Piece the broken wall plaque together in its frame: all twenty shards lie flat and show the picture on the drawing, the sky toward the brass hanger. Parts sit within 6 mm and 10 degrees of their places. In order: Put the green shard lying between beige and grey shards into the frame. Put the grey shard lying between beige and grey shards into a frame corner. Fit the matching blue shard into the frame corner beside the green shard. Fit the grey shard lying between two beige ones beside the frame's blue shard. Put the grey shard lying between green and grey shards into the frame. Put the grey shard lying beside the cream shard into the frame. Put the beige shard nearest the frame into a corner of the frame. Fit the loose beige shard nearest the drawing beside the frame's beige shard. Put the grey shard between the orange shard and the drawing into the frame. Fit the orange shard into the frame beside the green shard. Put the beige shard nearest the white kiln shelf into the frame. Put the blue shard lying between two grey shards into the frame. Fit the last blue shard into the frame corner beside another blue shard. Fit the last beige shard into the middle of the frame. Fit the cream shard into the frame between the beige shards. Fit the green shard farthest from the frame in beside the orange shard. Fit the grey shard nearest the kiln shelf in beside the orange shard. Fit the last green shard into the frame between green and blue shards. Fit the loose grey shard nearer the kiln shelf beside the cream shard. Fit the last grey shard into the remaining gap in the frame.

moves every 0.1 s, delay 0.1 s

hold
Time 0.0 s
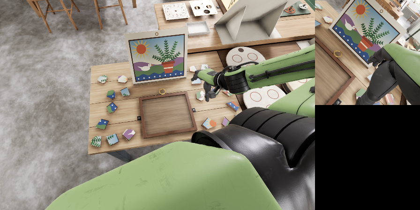C564 R549646343500600500459500591096t515488623i521606624m504606625r487607622e610546305 E476565

E507500
E520499
E530498
E527498
hold
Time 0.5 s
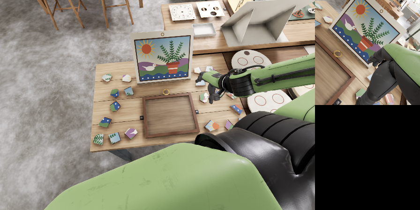C564 R555646340500600500465500594096t515488623i521606624m504606625r487607622e614546298 E479564

hold
hold
hold
hold
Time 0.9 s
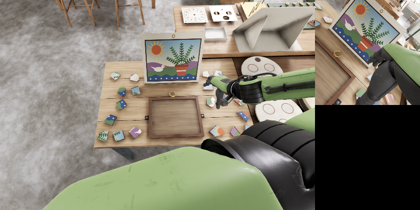C563 R561646337500600500470500596096t515488623i521606624m504606625r487607622e617546291 E483564

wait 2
B495500493
B486500480
B474501462
B464502447
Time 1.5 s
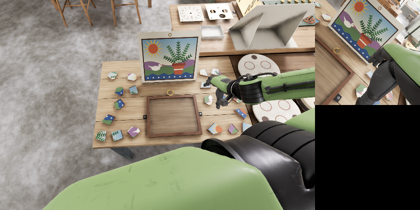C564 R562647336500600499470501596096t515488623i521606624m504606625r487607622e618546289 E483564

B456503436
R502499496 B452503432
B451503431
B454503433
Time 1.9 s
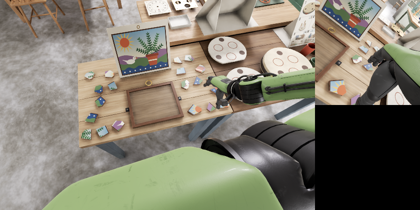C563 R561647337500600500470500596096t515488623i521606624m504606625r487607622e614546297 E483564

B460502440
B468502454
R498500502 B478501469
B490501486
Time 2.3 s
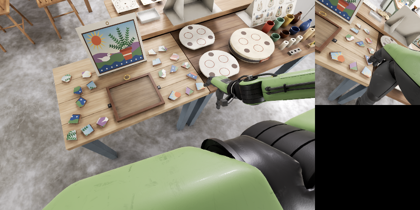C563 R561646337500600500470499596096t515488623i521606624m504606625r487607622e615547294 E483564

hold
hold
R499500502
hold
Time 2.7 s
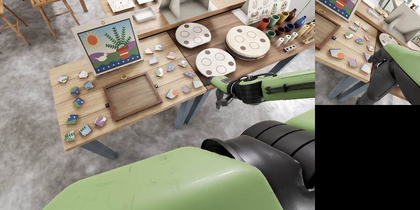C564 R562646336500600500470500596096t515488623i521606624m504606625r487607622e618546290 E483564

hold
hold
hold
hold
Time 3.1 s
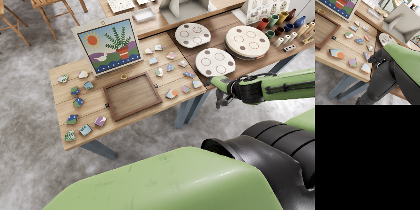C563 R561646337500600500470500596096t515488623i521606624m504606625r487607622e617546291 E483564

hold
hold
B502500504
B511500517
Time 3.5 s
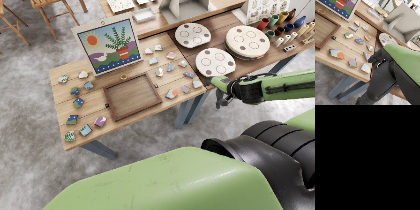C563 R561646337500600500470500596096t515488623i521606624m504606625r487607622e617546291 E483564

R499500501 B522501535
B530501547
B531501546
R498500502 B525501538
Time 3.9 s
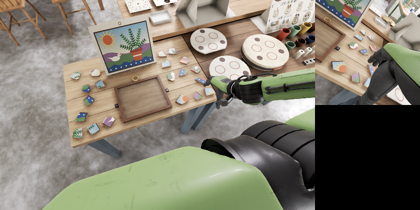C563 R561646337500600500470500596096t515488623i521606624m504606625r487607622e619546287 E483564

B515500522
hold
R503499494
hold
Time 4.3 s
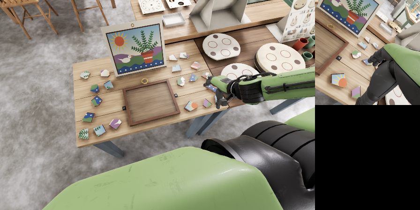C563 R561646336500600500470500596096t515488623i521606624m504606625r487607622e617546292 E483564

hold
hold
hold
hold
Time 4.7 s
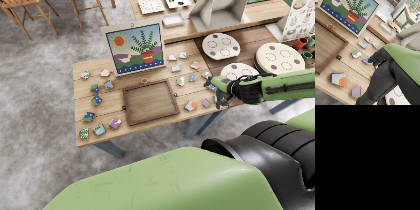C564 R561646336500600500470500596096t515488623i521606624m504606625r487607622e617546290 E483564

hold
hold
hold
hold
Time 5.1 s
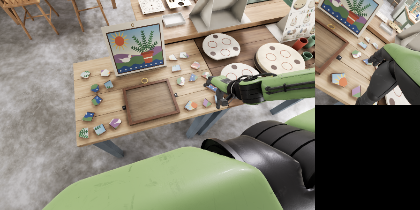C563 R561646337500600500470500596096t515488623i521606624m504606625r487607622e617546291 E483564

Ri499500500m500491500r500498500
Ri497500500m500470494r500475500
Ri495500500m501447474r501445484
Ri495500500m502449453r502441459
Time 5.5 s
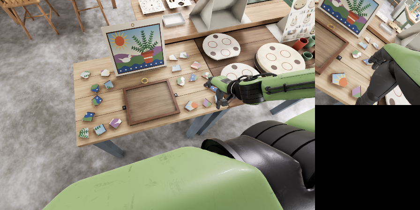C563 R561646337500600500470500596092t515488623i519606624m504585622r487591622e617546291 E483564

Rm502470457r503462446
Rr502488464
Rr501498484
Rr500500495
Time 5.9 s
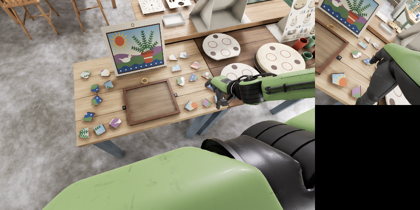C563 R561646337500600500470500596072t515488623i515605624m506544576r490541570e617546291 E483564

Rm500500499
hold
hold
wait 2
R503499503502503501500t500505502i500490502
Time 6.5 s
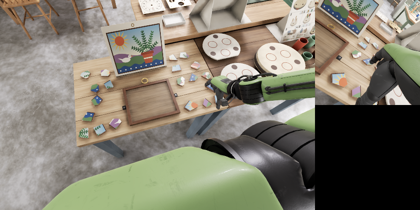C563 R561646337500600500470500596072t515488623i515605624m506544574r490541566e617546291 E483564

R507499507504506502500t500512502i500483502
R512499512506511503500t500511501i500484501
R517499516509515503500t500512500i500489500
R522499522511521504500t500509500i500489500
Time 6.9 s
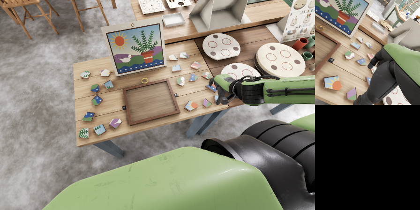C563 R566646342497600509485491598050t515500625i515587625m506544574r490541566e621555281 E483564

R524501527512525504500t500511500i500495500
R525505533512529503500t500511500i500496500
R523509537510531503500t500502500i500497500
R519513541505531502500t500511499i501485498m500500498r500500498
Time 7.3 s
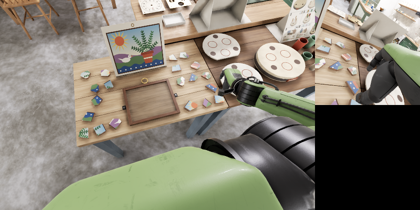C563 R575647353498597524519477595036t515512625i515581626m506544574r490541566e619576267 E483564

R515514545499531502500t500502500i500498500m500499500r500499500
R510514545494528502500t500503500
R508511540490524502500m500500501r500500501
R507508531488519502500
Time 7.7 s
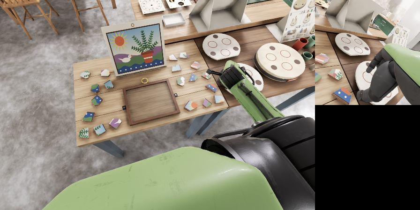C563 R581654370504598520557482580030t515515625i515577626m506543574r490540566e597608269 E483564

R505505522488514502500
R504502514490510501500
R503500508493506501500
hold
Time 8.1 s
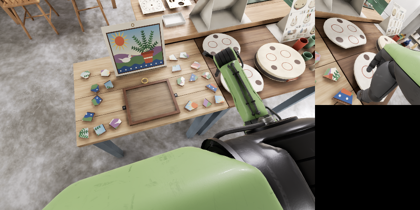C563 R582656378503600503572496570031t515515625i515578626m506544574r490540566e582614285 E483564

R502500500499501500500
hold
R500499500
hold
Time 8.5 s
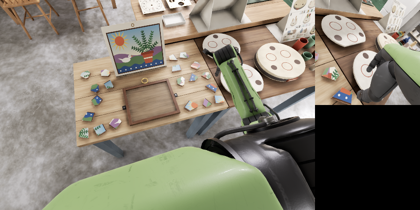C563 R582656378503600501573497569031t515515625i515578626m506544574r490540566e580613288 E483564

R500503500e500504500
R500511500e500511500
R500519500e500518500
R500525500e499522500
R500528500e499523499
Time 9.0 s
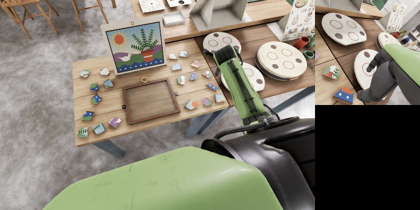C563 R583657378503600501573497569031t515515625i515578626m506544574r490540566e581613288 E483564

R499525500e499523500
R499523500e500523500
R499523500e500523500
R500523500e500523500
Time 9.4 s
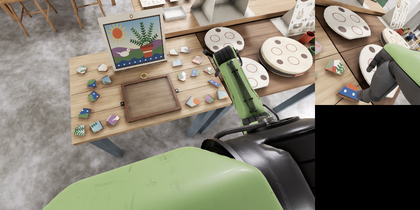C563 R582658378503600501572497569031t515515625i515578626m506544574r490540566e580614287 E483564

R500524500e500523500
R500523500e500523500
R499519500e501522500
R499512500e501517501
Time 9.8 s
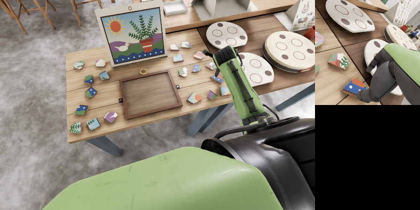C563 R583658378503600501572497569031t515515625i515578626m506544574r490540566e580614287 E483564

hold
hold
hold
hold
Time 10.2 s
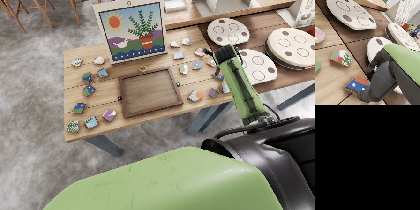C563 R582656378503600501573497569031t515515625i515578626m506544574r490540566e581613288 E483564

R501507499
R502513498
R503517497500499501500
R502517498t500505500i500495500
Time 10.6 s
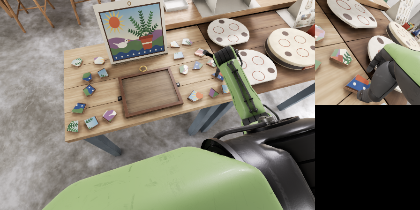C563 R583659378503600501572497569031t515515625i515578626m506544574r490540566e580614287 E483564

R501514498500500501500t500506500
R501510499500500501500t500506500i500495500
R500506500t500505500i500494500
Rt500500499
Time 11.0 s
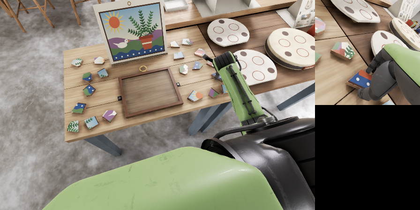C563 R584664377501600501572498569023t515520625i515574626m506544574r490540566e580615286 E483564

Rt500502499i500497499
Rt501507498i501493498m500500498r500500498
Rt501513498i501490498m500500497r500500497
R500500500i501490498m500500497
Ri501490498m500500497r500500497
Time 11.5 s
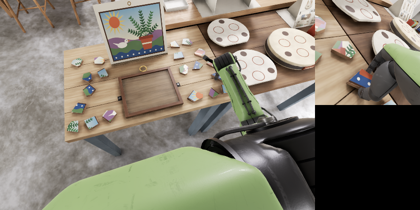C563 R583665377501600501572499569022t515521624i515572625m506544573r490540564e580615286 E483564

Ri501489498m500500497r500500497
R500499500m500500497
R500494500m500500497r500500497
R498488499500500499500
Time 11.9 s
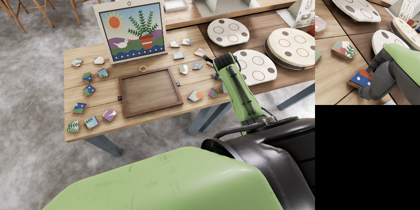C563 R583665377501600501572499569021t515522624i515572625m506544569r490540561e580615286 E483564

R490486495499496498500m500500497r500501497
R479487490498490498500
R466490483497485498500t500511498m500500497r500501498
R456491477496481498500
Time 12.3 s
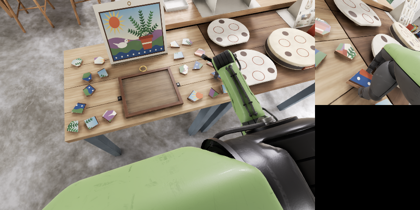C563 R579660375503600500567498574021t515522624i515572625m506544565r490541558e580615284 E483564

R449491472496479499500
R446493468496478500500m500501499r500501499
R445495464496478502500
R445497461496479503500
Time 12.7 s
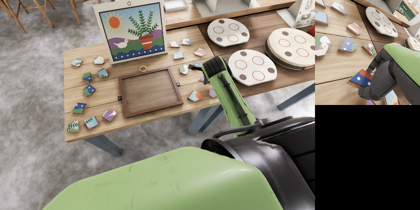C563 R560656364506600496543501590021t515522624i515572625m506544563r490542556e576620276 E483564

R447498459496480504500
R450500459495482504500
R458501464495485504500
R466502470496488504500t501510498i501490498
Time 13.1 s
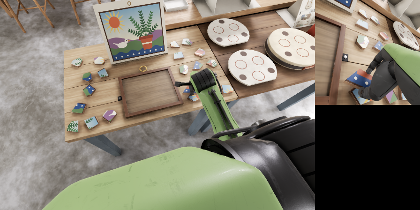C563 R539655347503600492516507598017t515525624i515569625m506545563r490543556e566627264 E483564

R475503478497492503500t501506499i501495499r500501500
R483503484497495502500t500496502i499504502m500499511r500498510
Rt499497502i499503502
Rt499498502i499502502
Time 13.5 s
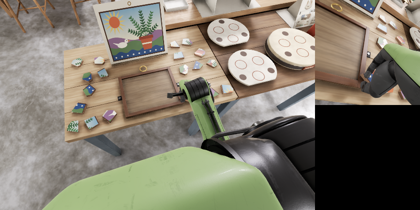C563 R529656338501599488503512599003t516534622i516560623m506544565r490542558e558629256 E483564

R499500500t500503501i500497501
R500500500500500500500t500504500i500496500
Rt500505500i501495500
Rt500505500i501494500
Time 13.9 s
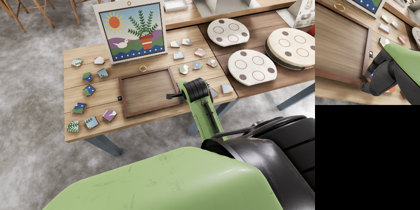C563 R528656337500599487502513599004t515534624i516561626m506544574r490541566e558629256 E483564

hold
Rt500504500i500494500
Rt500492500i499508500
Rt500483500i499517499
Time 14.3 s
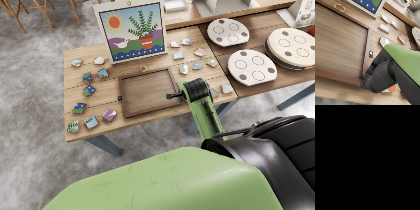C563 R528656337501599488502512599000t515538624i516555626m506544574r490541566e558629256 E483564

R500498500t500475500i499524500
R500494500t499478500i499523500
R500492500
Ri500507499
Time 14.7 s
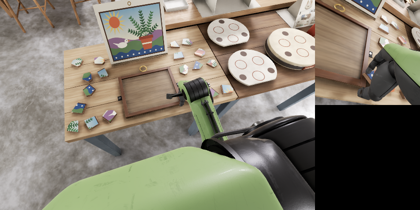C563 R528654337501599488502512599034t515514625i515580626m506544574r490541566e558629256 E483564

R500498500500500500500
hold
hold
R503502508500501499500t501497500i500503500
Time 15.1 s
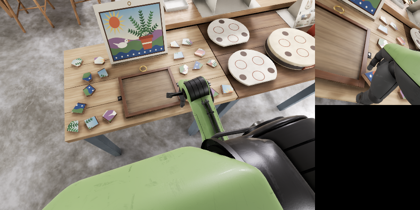C563 R528653337501599488502512599039t514510625i515584625m506544574r490541566e558629257 E483564

R506504518500503498500
R510505526500504498500i500502500
R512506532499505497500
R517506541499507497500
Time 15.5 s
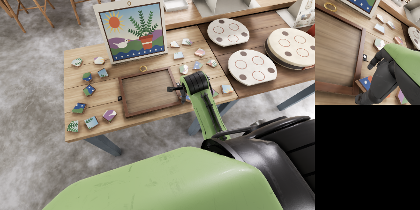C563 R531655345503599487507513599043t515507625i515587625m506544574r490541566e558629262 E483564

R522505550500510497500
R526504555500512497500
R529503556500513498500
R531502555501514499500
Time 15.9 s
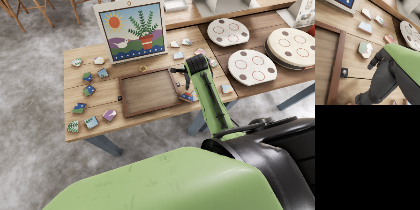C563 R540658365505599485522514597043t515507625i515587625m506544574r490541566e559626279 E483564

R533501554501515500500
R535500552501517501500
R537499551501518502500
R537499546501518503500
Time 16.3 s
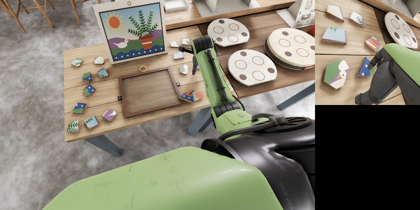C563 R554658388500599484543514589043t515507625i515587625m506544574r490541566e559617299 E483564

R537498540502518504500
R536498533502519505500
R536497527501519505500
R535495520501518505500
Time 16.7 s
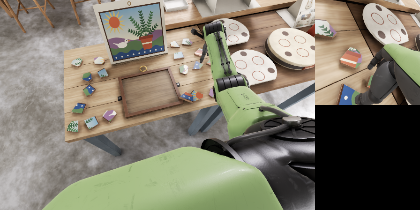C563 R570658405488598487566518573043t515507625i515587625m506544574r490541566e558599319 E483564

R532494514501517505500
R527494507501515505500
R521494503500512504500
R515496500500509503500
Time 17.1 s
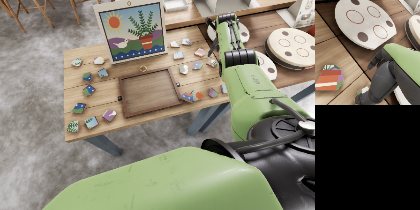C563 R581655409478597490579523557043t515507625i515587625m506544574r490541566e560585328 E483564

R511497499500506502500
R505498499500503501500
R502499500
hold
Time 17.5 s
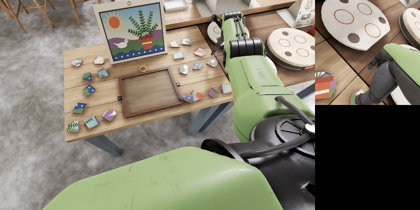C563 R583654409476597492581525552043t515507625i515587625m506544574r490541566e560581330 E483564

hold
B501500501
B505500511
B513500528
R497500502 B521501548
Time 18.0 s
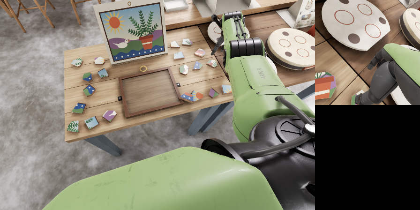C563 R583654410476597492581525553043t515507625i515587625m506544574r490541566e560581330 E483564

B526502562
R496501502 B528502566
B525502558
B519501544
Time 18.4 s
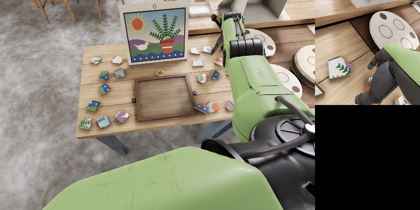C564 R583655409476597492581525553043t515507625i515587625m506544574r490541566e561581329 E483564

B509501524
R503499497
hold
R502499499
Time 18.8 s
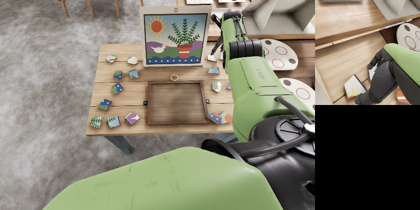C564 R583655409476597491582525552043t515507625i515587625m506544574r490541566e561581329 E483564

hold
hold
hold
hold
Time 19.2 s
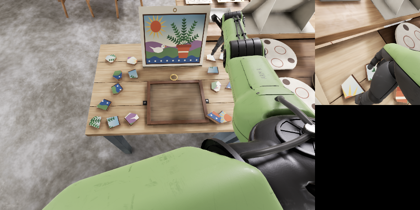C564 R584655409476597492581525552043t515507625i515587625m506544574r490541566e561581329 E483564

R501501498500500499500t500504500i500494500 B500500500
R501503497500499498500
R502505494500499496500i500494500
R502505492500498495500t500503500i500496500
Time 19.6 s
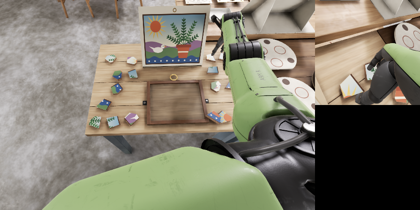C563 R584655409477597492582524553039t515509625i515583625m506544574r490541566e561583329 E483564

R502506486500497494500t500503500
R501505482501496494500t500503500
R499505476501496493500t500499500i500499500
R496503471501495493500t500504500i500494500m500500499r500500499
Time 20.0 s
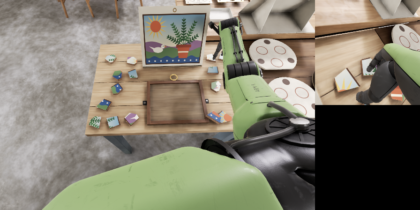C563 R585657403486599492581517556034t515513625i515579625m506544574r490541566e564596319 E483564

R493502466501494493500t500502500i500500501m500500501r500499500
R489501462501494494500t500504500i500497500m500499500
R486500457501493495500t499500500i500503500m500500501r500500501
R483500452501492495500
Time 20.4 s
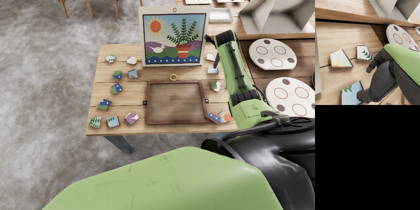C563 R583658389496600493578507563030t515515625i515577626m506544574r490540566e572609302 E483564

R480500447500492496500t500499500
R478499444499492498500
R477499443499492499500
R477499443498492500500
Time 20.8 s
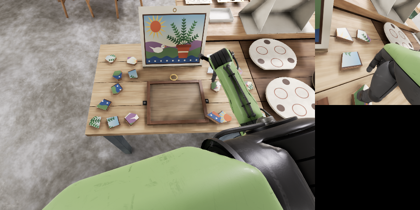C563 R576658368503600494570502571031t515515625i515578626m506544575r490540566e580616282 E483564

R478498445498493501500
R479497449498494501500
R483498457498495502500
R486499466497496502500
